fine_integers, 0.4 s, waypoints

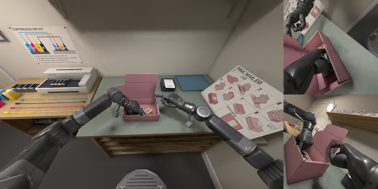R 500 -141 108, 47 58 -67, 42 52 75, 0, tips 32 78 94, 29 110 121, 5 40 64, -9 38 59, -22 37 54. L 467 51 18, 12 8 -99, 0 100 9, 0, tips 33 -78 94, 28 -110 121, 5 -40 64, -10 -38 59, -21 -37 55. Base. Head -1 42. Camera 97 -1 577, 72 -1 -70, -1 -100 0
50047,-14132,10812,8783,24930,11140,0,3236,7777,9436,2932,10963,12107,532,4001,6366,-945,3766,5857,-2184,3747,5407,46741,5133,1848,146,30163,1282,0,3302,-7783,9406,2838,-10979,12130,520,-4002,6384,-951,-3764,5863,-2149,-3710,5475,0,0,0,-91,7260

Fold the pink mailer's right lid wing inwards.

51746,-10453,11169,10076,24315,10602,0,3229,7772,9433,3097,11192,12097,534,4002,6357,-947,3814,5822,-2169,3750,5396,46551,5275,646,138,30114,2086,0,3301,-7778,9403,2799,-10945,12146,517,-4003,6374,-954,-3770,5839,-2148,-3682,5499,-10,16,4,-111,7253
